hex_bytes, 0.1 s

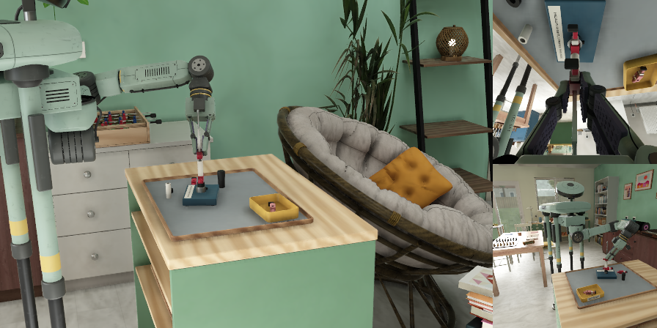R -143 459 1801, -1 83 -55, 100 0 -2, 14. Base. Camera 615, -1 27 96, 100 2 0

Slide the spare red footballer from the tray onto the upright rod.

80A7FF80E800800800EC3800800800
